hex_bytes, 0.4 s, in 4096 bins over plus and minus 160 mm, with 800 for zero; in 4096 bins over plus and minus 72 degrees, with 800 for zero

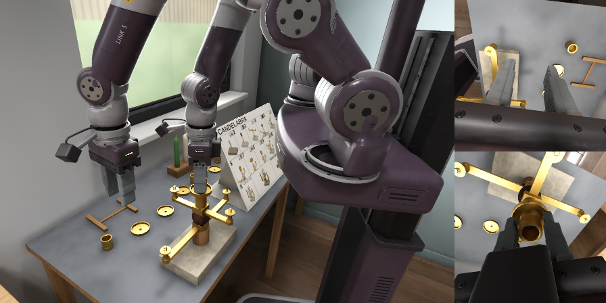R -48 357 545, 0 100 0, 5 0 -100, 36. L -205 329 451, 0 100 0, -82 0 58, 40. Base. Camera 582, 2 44 90, 100 -5 0

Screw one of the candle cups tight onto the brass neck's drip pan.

8058037FF7FF7FA6D4C0780080080080080080092C800800800
